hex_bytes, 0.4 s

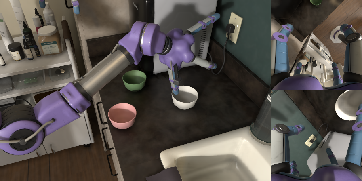R 204 466 709, 71 54 45, -55 3 83, 118, tips 0 -69 179, 146 0 158, 0 69 179, -146 0 158. L -254 315 905, 0 100 0, 34 0 -94, 195, tips 0 110 179, 110 0 179, 0 -110 179, -110 0 179. Camera 680, -2 66 75, 100 4 0

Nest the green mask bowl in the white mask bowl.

9778D76296039845A96578008008008008008008008008008008008008007FF800800800800000800800800800800800800800800800800800
